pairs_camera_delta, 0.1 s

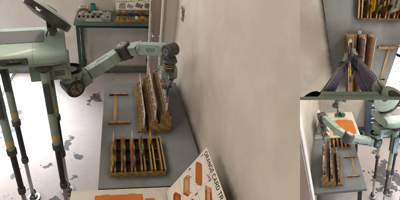R 94 -46 1696, -4 84 54, -99 1 -10, 4. Base. Camera 1108, 4 -84 -54

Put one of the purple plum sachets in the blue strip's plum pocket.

position x=+0 y=+0 z=-1 grip=-4
